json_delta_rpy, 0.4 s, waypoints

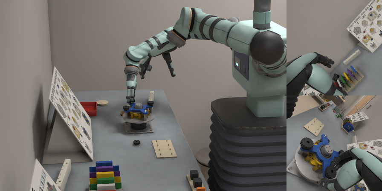R 471 -315 116, 0 -1 -100, 28 96 0, 34, tips 13 16 104, 17 62 105, 3 62 106. L 436 238 405, 0 0 -100, -100 0 0, 81, tips 13 10 103, 18 -89 104, 3 -90 105. Base. Camera 646 1688 859, -11 -94 -34, -99 11 0

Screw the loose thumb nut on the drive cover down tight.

{"right": {"position": {"x": 0.6, "y": 1.0, "z": 0.0}, "rotation": {"roll": 0.3, "pitch": -0.1, "yaw": 50.5}, "grip": 0.41, "thumb": {"thumb_x": -0.7, "thumb_y": -0.7, "thumb_z": 0.0}, "index": {"index_x": 0.0, "index_y": 0.1, "index_z": 0.0}, "middle": {"middle_x": 0.0, "middle_y": 0.0, "middle_z": 0.1}}, "left": {"position": {"x": 1.0, "y": 0.7, "z": -0.6}}, "base": {"forward": -0.1, "left": -0.1, "turn_left": 0.0}}
